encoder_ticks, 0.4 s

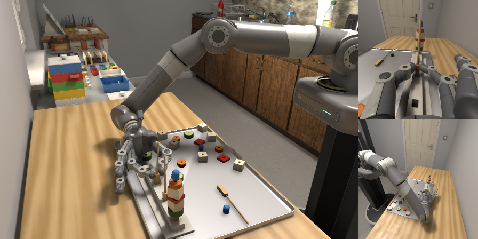R joints 20 78 8 60 17 119 -91, 664 84 63, -18 97 -16, 98 18 0, 6, tips 0 -17 175, 30 97 176, 0 12 178, -30 97 176. Torso joints 745. Base. Camera 754 709 519, -22 -87 -44, -97 24 1
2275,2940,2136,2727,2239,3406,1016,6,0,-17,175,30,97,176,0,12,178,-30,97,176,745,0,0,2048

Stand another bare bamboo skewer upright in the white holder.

2264,2922,2117,2743,2251,3368,1035,0,0,-7,171,30,97,176,0,-4,170,-30,97,176,745,0,0,2048
